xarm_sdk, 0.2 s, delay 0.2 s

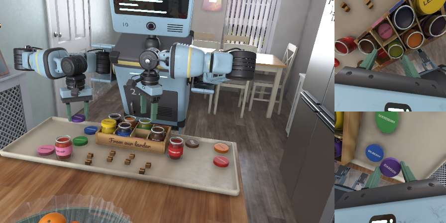R 394 -228 963, 0 0 -100, 63 -78 0, 53. L 392 58 1017, 0 0 -100, -74 -68 0, 67. Base. Camera 1264 258 1409, -91 -14 -39, -18 98 7
right.set_servo_cartesian([393.9, -227.8, 962.8, -179.9, -0.2, 39.2])
right.set_gripper_position(409)
left.set_servo_cartesian([392.4, 57.6, 1016.7, 180.0, 0.2, -47.4])
left.set_gripper_position(522)
base.move(0.0, 0.0, 0.0)

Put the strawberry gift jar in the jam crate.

right.set_servo_cartesian([387.5, -147.1, 1016.0, -180.0, -0.2, 42.5])
right.set_gripper_position(324)
left.set_servo_cartesian([446.7, 128.9, 1031.2, 179.8, 0.1, -58.9])
left.set_gripper_position(526)
